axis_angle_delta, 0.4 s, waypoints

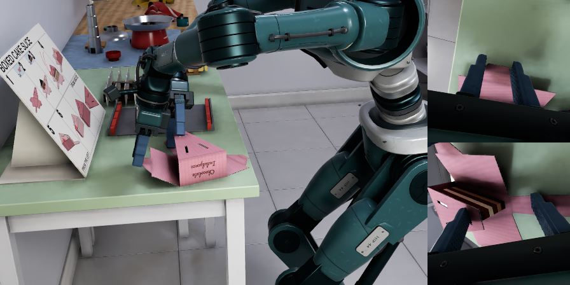R 438 23 43, -3 66 -75, 32 -71 -63, 82. L 508 151 54, 29 4 -96, 13 -99 0, 33. Base. Camera 321 1264 555, 2 -92 -39, -100 -1 -4

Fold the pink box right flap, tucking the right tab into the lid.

right position: 0.0 0.0 -0.8; rotation: 0.53 0.84 0.14 0.8; gripper: 8.3
left position: -1.8 -0.4 2.1; rotation: 0.08 -1.00 -0.04 10.7; gripper: 3.1
base: 0.0 0.1 0.0
